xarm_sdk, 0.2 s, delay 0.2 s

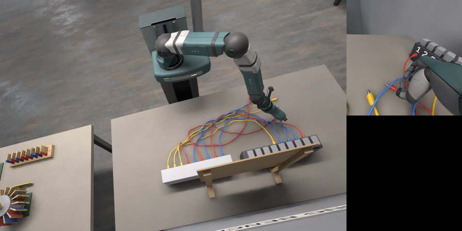R 358 543 876, -20 32 -92, 85 52 0, 5, tips 18 33 107, 18 62 108, 6 43 74. Base. Camera 799 75 2004, -45 -11 -89, 12 98 -18
arm.set_servo_cartesian([357.7, 543.4, 876.4, -179.8, -22.4, 121.4])
arm.set_gripper_position(45)
arm.move_thumb(17.9, 32.6, 106.7)
arm.move_index(17.7, 62.4, 108.1)
arm.move_middle(6.4, 43.0, 73.8)
base.move(0.0, 0.0, 0.0)

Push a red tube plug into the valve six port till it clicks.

arm.set_servo_cartesian([353.6, 543.1, 830.3, -180.0, -21.9, 122.0])
arm.move_thumb(17.8, 32.7, 106.7)
arm.move_index(17.4, 62.5, 108.1)
arm.move_middle(6.3, 43.1, 74.0)
base.move(-0.1, 0.0, 0.0)
